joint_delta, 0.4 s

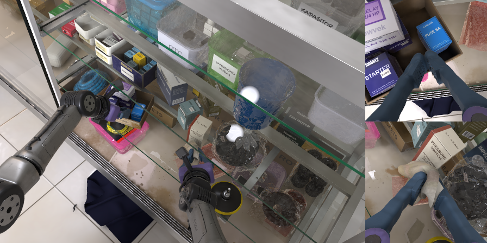R joints 50 -17 -123 17 -57 -13 -41, 619 109 75, 70 51 -49, 68 -68 27, 2. L joints 18 2 23 63 19 -46 155, 596 374 54, 64 -7 -76, 8 -98 16, 0. Torso joints 23. Camera 195 -102 906, 48 31 -82, 63 -77 8

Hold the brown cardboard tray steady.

R501500493501455502545498 L501500500498500501500500
